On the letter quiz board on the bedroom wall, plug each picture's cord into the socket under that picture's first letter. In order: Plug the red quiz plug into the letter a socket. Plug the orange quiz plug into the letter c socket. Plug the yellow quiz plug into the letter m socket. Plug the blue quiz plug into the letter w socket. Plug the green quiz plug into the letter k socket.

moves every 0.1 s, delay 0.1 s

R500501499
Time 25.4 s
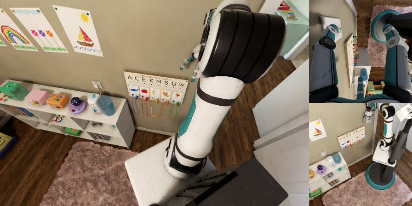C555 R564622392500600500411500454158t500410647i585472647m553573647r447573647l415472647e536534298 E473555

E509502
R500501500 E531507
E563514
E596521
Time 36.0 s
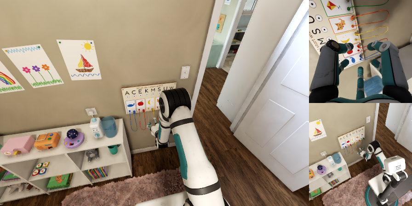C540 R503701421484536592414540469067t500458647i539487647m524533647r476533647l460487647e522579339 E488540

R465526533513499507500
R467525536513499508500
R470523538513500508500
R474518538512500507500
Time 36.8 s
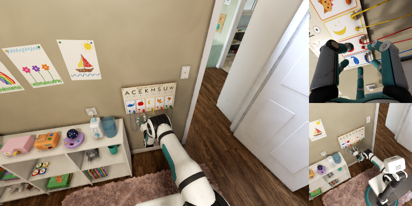C540 R480714449479501598407532480068t500458647i539487647m525534647r475534647l460487646e509622349 E488540

hold
hold
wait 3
R501501501
hold
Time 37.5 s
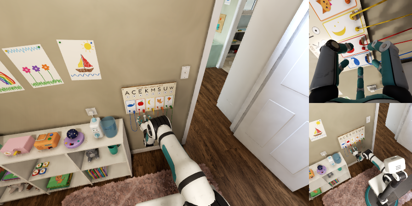C540 R480715451479500598407531480068t500458647i539487647m525534647r475534647l460487646e509625349 E488540

hold
R501500499
hold
R501501500
R502503505
R503504511
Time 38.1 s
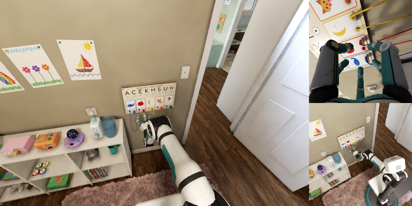C540 R480715451479500598407531480068t500458647i539487647m525534647r475534647l460487646e509625349 E488540

R502505521
R499504529500501500500
R497503530
R496501527
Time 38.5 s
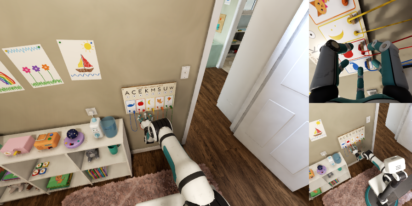C540 R480717460480500598407531481068t500458647i539487647m525534647r475534647l460487646e511632350 E488540

R496500523
R496500520
R497501517
R498500514
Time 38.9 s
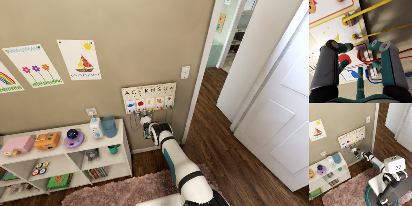C540 R478717470480500598407531481068t500458647i539487647m525534647r475534647l460487646e513640349 E488540

R499500507
hold
R500501500
hold
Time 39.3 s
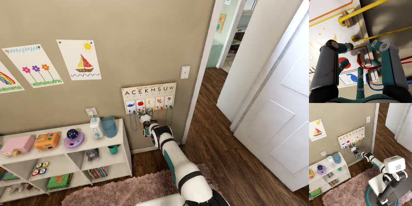C540 R478717474480500598407531481068t500458647i539487647m525534647r475534647l460487646e513643349 E488540

hold
Rt500510500i507498500m504506500r507491500l490497500
Rt500512504r505493502
Rt500512504r505493502l491497500
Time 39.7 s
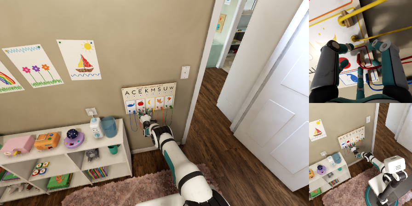C540 R477717474480500598407531481064t500462647i542486647m526536647r478531647l456486647e513643349 E488540

Rt500515502r505493502
Rt500520497r505492501
Rr505492501
Rr507491499
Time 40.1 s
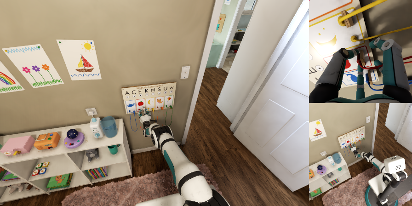C540 R477717474480500598407531481047t500482649i546485647m529540647r483523650l450484646e513643348 E488540

Rr508490498
Rt500504498r507491497
Rt500505497
Rt500506496r504495497
